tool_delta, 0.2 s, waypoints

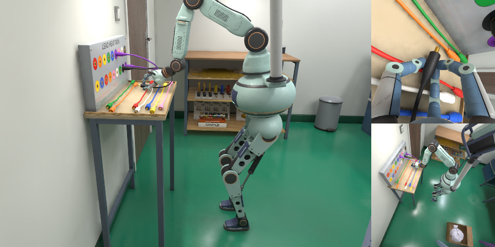R -234 404 1659, -79 56 27, 5 -37 93, 13, tips 0 -22 146, 12 8 143, -2 6 144. Base. Camera 1245, 1 36 93, 100 -1 0

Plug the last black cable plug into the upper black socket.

R515503489500500500487t500511496i494496498m507491495 B500500500
